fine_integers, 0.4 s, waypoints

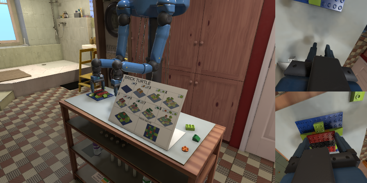R 478 -142 55, 1 0 -100, -100 9 -1, 89. L 457 81 67, 0 0 -100, -100 8 0, 30. Base. Camera 1271 968 554, -71 -60 -36, -65 76 0
47768,-14250,5543,-21112,23108,-132,8874,45740,8105,6705,-21279,23064,-32,3018,0,0,0

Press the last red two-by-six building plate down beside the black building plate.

47479,-14448,3124,-21128,23170,-20,7700,46011,8023,6561,-21288,23072,47,3017,1,13,4
